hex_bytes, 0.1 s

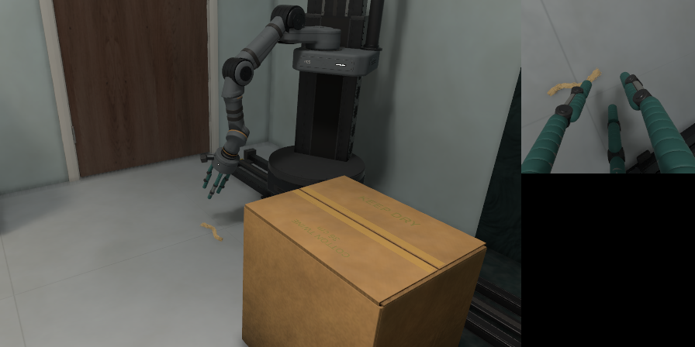R -182 753 1550, -37 90 22, -78 -44 45, 55. Base. Camera 933, 1 40 92, 100 -3 0

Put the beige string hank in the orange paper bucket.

8017C6878800800800923800800800
